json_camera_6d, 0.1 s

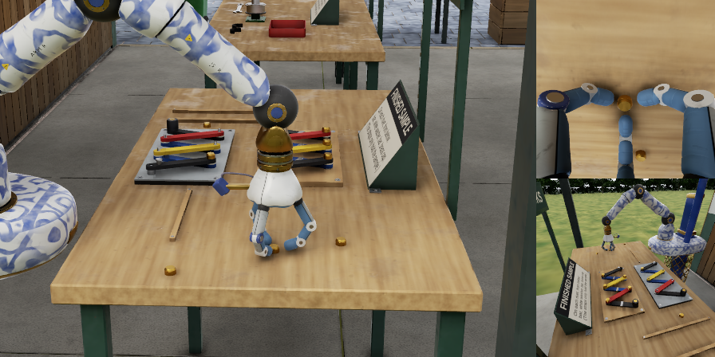R 10 122 1530, -1 94 33, 48 -29 83, 33, tips 0 -24 133, 21 12 133, -21 12 132. Base. Camera 1491, 0 -94 -34
{"arm": {"position": [0.010, 0.122, 1.530], "rotation": [-0.877, -0.164, 0.453, 0.481, -0.286, 0.829], "gripper": 0.033, "thumb": [0.000, -0.024, 0.133], "index": [0.021, 0.012, 0.133], "middle": [-0.021, 0.012, 0.132]}, "base": [0.000, 0.000, 0.000]}

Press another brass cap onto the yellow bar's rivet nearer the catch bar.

{"arm": {"position": [0.011, 0.123, 1.531], "rotation": [-0.877, -0.162, 0.453, 0.481, -0.286, 0.828], "gripper": 0.032, "thumb": [0.000, -0.023, 0.133], "index": [0.021, 0.012, 0.133], "middle": [-0.021, 0.012, 0.132]}, "base": [0.000, 0.000, 0.000]}
